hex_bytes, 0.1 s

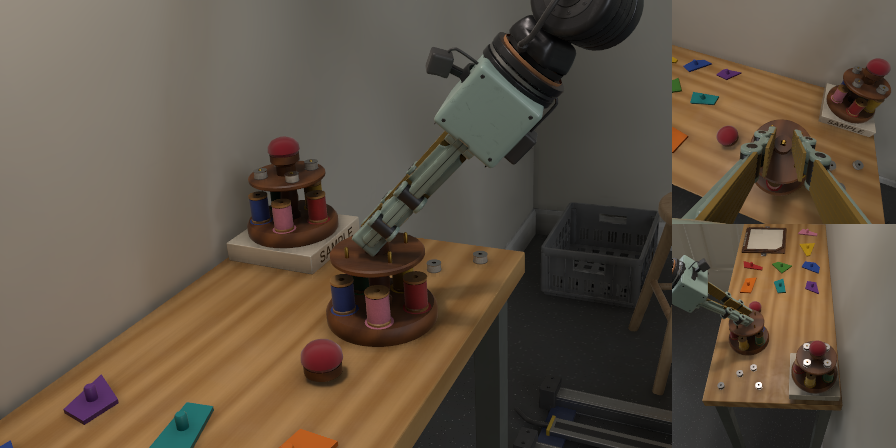R 18 362 824, -65 74 19, 29 0 96, 28. Camera 487, -4 39 92, 100 9 0

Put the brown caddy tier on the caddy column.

7FB800806800800800E47
